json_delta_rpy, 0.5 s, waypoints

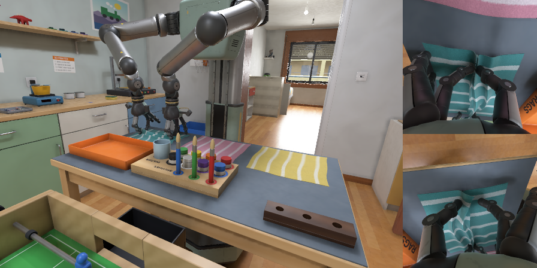R 361 -192 21, -14 -2 -99, -98 -15 14, 29, tips 0 -24 145, 23 103 129, 0 23 147, -23 102 129. L 327 -12 19, -4 0 -100, 98 17 -4, 0, tips 0 20 144, 23 -78 145, 0 2 144, -23 -77 145. Base. Camera 1027 662 318, -77 -56 -29, -59 80 2

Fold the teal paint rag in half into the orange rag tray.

{"right": {"position": {"x": -6.2, "y": -1.5, "z": -1.2}, "rotation": {"roll": -0.1, "pitch": 0.5, "yaw": 0.1}, "grip": 0.14, "thumb": {"thumb_x": 0.0, "thumb_y": 5.6, "thumb_z": 0.6}, "index": {"index_x": 0.0, "index_y": -0.6, "index_z": 0.7}, "middle": {"middle_x": 0.0, "middle_y": -5.0, "middle_z": 0.0}, "ring": {"ring_x": 0.0, "ring_y": 0.4, "ring_z": -0.2}}, "left": {"position": {"x": 0.0, "y": -0.1, "z": -0.1}, "thumb": {"thumb_x": 0.0, "thumb_y": -13.1, "thumb_z": -5.0}, "index": {"index_x": 0.0, "index_y": -0.5, "index_z": -0.2}, "middle": {"middle_x": 0.0, "middle_y": 17.3, "middle_z": -10.9}, "ring": {"ring_x": 0.0, "ring_y": -0.7, "ring_z": -0.2}}}
